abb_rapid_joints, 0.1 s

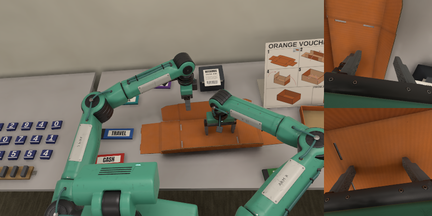R joints 104 39 -106 99 -81 80 -135, 599 -185 15, 1 0 -100, -22 98 0, 103. L joints 101 5 -88 64 101 -98 -19, 661 -41 131, -4 -2 -100, 98 20 -5, 70. Torso joints 451. Base. Camera -134 -228 1070, 60 24 -76, 21 -97 -14
T_ROB_R: MoveAbsJ [103.5,38.8,-106.5,99.2,-81.1,80.3,-134.6], vmax, fine, tool0;
T_ROB_R: g_MoveTo 102.7;
T_ROB_L: MoveAbsJ [100.8,5.3,-87.6,63.6,100.9,-98.3,-19.0], vmax, fine, tool0;
T_ROB_L: g_MoveTo 70.3;
Set_torso [450.8];
Set_base [0.0,0.0,0.0];

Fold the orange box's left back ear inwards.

T_ROB_R: MoveAbsJ [102.4,38.8,-107.1,99.0,-81.6,79.3,-134.5], vmax, fine, tool0;
T_ROB_R: g_MoveTo 103.0;
T_ROB_L: MoveAbsJ [100.6,7.3,-87.2,63.5,100.5,-98.2,-20.6], vmax, fine, tool0;
T_ROB_L: g_MoveTo 60.3;
Set_torso [449.8];
Set_base [0.0,0.2,0.0];
